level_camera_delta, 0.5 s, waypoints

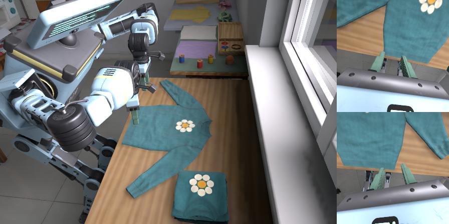R -171 650 782, 0 100 0, 18 0 -98, 45. L -144 641 996, 1 100 0, -15 0 -99, 45. Base. Camera 798, -4 63 78, 100 6 0

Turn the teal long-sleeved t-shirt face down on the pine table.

R438599521500534501500 L444607519500500500500 B500500500
